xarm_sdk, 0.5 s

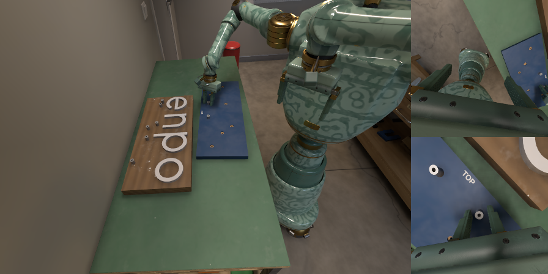R 201 -507 37, 22 4 -97, 17 -99 -1, 32. L 348 -17 333, 0 0 -100, 0 -100 0, 110. Base. Camera 842 97 698, -48 -49 -73, -66 75 -6
right.set_servo_cartesian([200.9, -506.9, 36.9, -179.7, -12.9, 9.5])
right.set_gripper_position(248)
left.set_servo_cartesian([348.2, -16.7, 333.2, -180.0, 0.1, 0.0])
left.set_gripper_position(850)
base.move(0.0, 0.0, 0.0)

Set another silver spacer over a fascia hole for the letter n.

right.set_servo_cartesian([203.0, -509.5, 69.9, -179.7, -12.6, 9.2])
left.set_servo_cartesian([348.0, -16.5, 333.3, -180.0, 0.0, 0.0])
